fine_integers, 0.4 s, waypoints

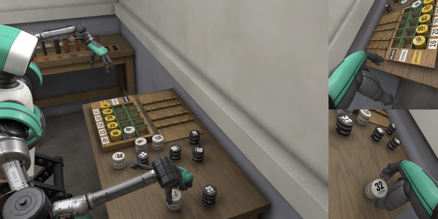R 518 -429 925, 0 0 -100, 70 71 0, 52, tips 15 13 125, 23 80 125, 6 80 125, -10 40 66, -21 39 59. L 426 392 1041, -2 0 -100, -71 70 1, 93, tips 15 7 124, 24 -101 126, 7 -101 125, -10 -40 66, -21 -39 60. Base. Camera 280 -1004 1642, 29 80 -54, 94 -34 -1
51848,-42903,92541,11885,29067,-71,5236,1488,1276,12454,2334,8026,12546,641,7999,12550,-994,4046,6599,-2109,3911,5933,42583,39173,104074,12122,-28824,-69,9327,1481,728,12426,2412,-10117,12559,651,-10081,12547,-971,-4025,6602,-2142,-3867,5963,0,0,0

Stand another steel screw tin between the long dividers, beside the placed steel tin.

51869,-42903,91705,11907,29035,-51,3870,1497,1621,12357,2334,7085,12549,638,7046,12550,-998,4052,6558,-2160,3912,5941,42570,39177,104074,12121,-28822,-67,9328,1491,737,12385,2406,-10113,12561,644,-10132,12475,-973,-4027,6573,-2122,-3862,5966,5,-13,-3
